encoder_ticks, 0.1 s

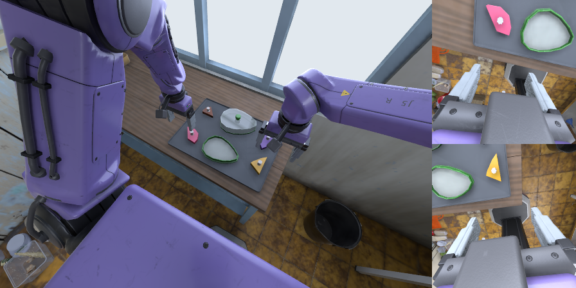R joints 124 17 65 104 95 85 -130, 424 -2 268, 0 0 -100, 0 -100 0, 94. L joints 153 -9 -21 122 39 -45 -25, 414 339 212, -1 0 -100, 0 -100 0, 82. Torso joints 746. Camera 112 33 708, 47 25 -85, 47 -88 0
3458,2243,2791,3229,3131,3011,571,94,3791,1949,1815,3433,2490,1533,1763,82,746

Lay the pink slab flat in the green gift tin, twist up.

3458,2242,2791,3229,3131,3011,571,94,3639,2004,1820,3305,2484,1585,1752,79,746
